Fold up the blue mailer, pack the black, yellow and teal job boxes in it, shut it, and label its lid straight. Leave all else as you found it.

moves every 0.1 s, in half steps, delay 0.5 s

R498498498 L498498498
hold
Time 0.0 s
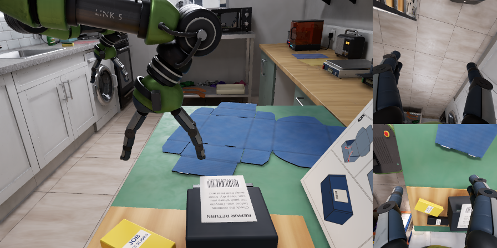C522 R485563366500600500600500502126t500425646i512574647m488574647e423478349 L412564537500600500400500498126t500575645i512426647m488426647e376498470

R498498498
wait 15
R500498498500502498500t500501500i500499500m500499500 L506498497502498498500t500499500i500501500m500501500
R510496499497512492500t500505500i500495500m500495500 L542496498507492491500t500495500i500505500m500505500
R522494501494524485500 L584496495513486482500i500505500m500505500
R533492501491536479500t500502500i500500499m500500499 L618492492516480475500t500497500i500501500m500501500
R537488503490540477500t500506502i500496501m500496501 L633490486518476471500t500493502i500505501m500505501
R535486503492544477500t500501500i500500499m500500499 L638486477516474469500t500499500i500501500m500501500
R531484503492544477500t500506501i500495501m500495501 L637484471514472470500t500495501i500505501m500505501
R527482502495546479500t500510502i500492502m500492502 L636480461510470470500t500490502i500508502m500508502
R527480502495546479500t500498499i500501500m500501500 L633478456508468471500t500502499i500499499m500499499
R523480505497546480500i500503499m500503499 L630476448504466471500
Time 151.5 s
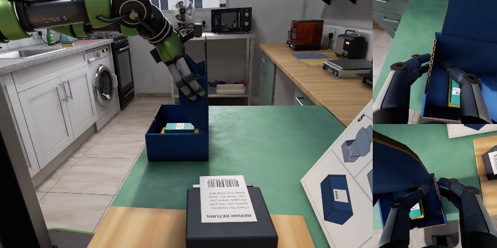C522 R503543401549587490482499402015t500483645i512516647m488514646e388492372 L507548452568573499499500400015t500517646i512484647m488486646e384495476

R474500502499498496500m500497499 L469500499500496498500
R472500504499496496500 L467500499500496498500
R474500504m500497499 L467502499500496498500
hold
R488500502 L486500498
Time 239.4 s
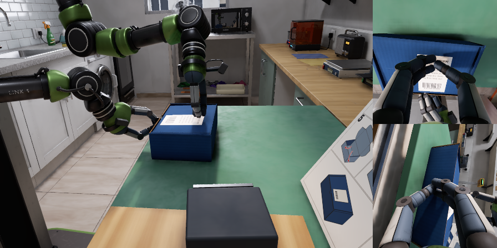C522 R472577432578541547535409521000t500494644i512502646m488503646e362522365 L505565422507600498483499401000t500507643i512494644m488494645e422516466

L433516512t500506503i500497502m500493503
L431516512t500506503
L433516512i500497502
L433516512t500505502m500494503
L431516512t500505502
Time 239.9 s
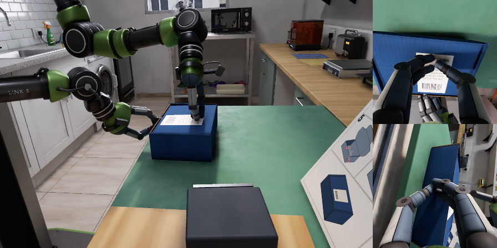C522 R472577432578541548535409521000t500495644i512502646m488502646e362522365 L501566422508600498483499401001t500509644i512491646m488492645e417518467

L433516510t500505502i500498500
L449516508
Lm500495503
Li500501500
hold
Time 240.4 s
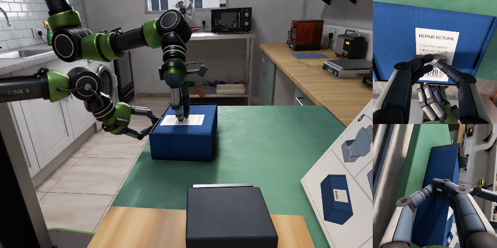C522 R472577432578541547535409521000t500495644i512502646m488502646e362522365 L491566424508600498483499401005t500511645i512489647m488490646e408520469

hold
hold
R485500510 L490500503m500494503
R470496513t500499500m500501500 L491482505t500507501i500496499m500490502
R450480487t500493501i500506501m500507501 L493454523t500517501i500488500m500479502
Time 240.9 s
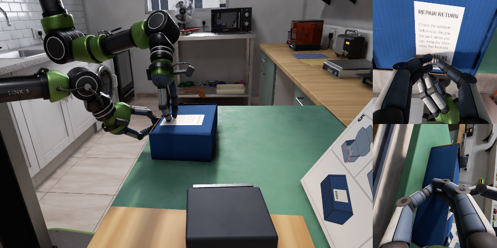C522 R472577432578541547535409521000t500494644i512502646m488502646e362522366 L484566425508600498483499401007t500513646i512488647m488489647e402521472

R438462451t500482502i500519501m500516501 L499430547500500498500t500523499i500480500m500470499
R440446414t500479502i500524501m500521501 L499430573495500491500t500515498i500482500m500483498
R450438394t500480500i500521500m500522500 L498448593491502481500t500507499m500494498
R462436384t500489500i500514500 L498466607488502475500t500500499m500502499
R472436381 L502472619488502474500
R478436380t500498500 L503474625488502475500m500502500
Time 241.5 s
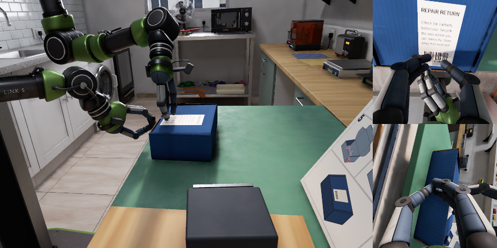C522 R467576433578541547535409521000t500491644i512505646m488506646e360522364 L483563427507600498483499401028t500524647i512482647m488477649e401522472

R480436380 L503474629488502475500
R480434380 L501476629488504475500
R481438386 L501476629488502474500
R483454416 L499476628488502474500
R491474451 L500476621488502475500
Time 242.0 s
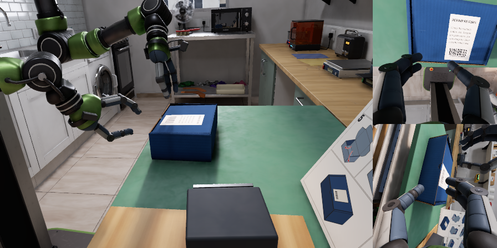C522 R458563409578541548535409521044t500469646i512530647m488530647e339518359 L484553448521597490482494402050t500534645i512467647m488466647e392522476

L499482589
L500490553
L501496520499500496500
hold
hold
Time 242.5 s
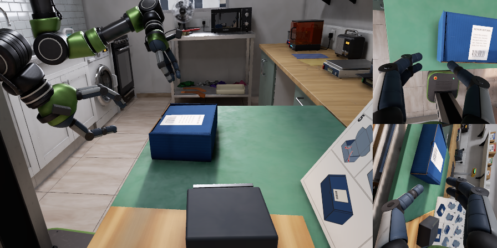C522 R455552390578541548535409521045t500468646i512530647m488530647e331516369 L485548473537591481478488403050t500534645i512467647m488467647e389522476

hold
hold
hold
hold
hold
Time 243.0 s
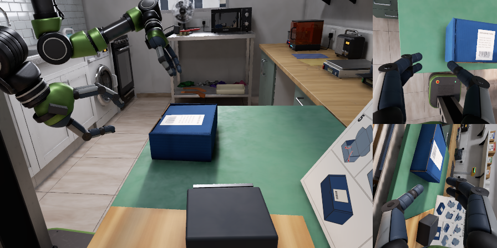C522 R455552389578541548535409521045t500468646i512530647m488530647e331516369 L485546480541589479478487403050t500534645i512467647m488467647e390522477

hold
hold
hold
hold
hold
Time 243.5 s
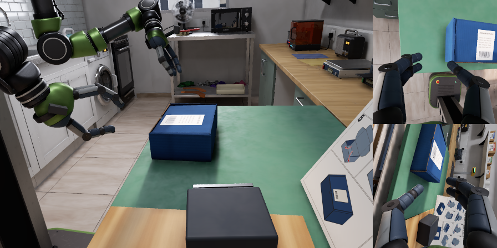C522 R455552389578541547535409521045t500468646i512530647m488530647e331516369 L485547480541589479478488403050t500534645i512467647m488467647e390522477

hold
hold
hold
hold
hold
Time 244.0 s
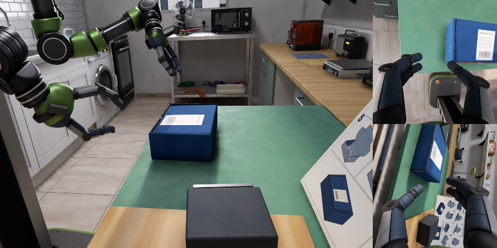C522 R455552389578541547535409521045t500468646i512530647m488530647e331516369 L485547480541589479478488403050t500534645i512467647m488467647e390522477

done
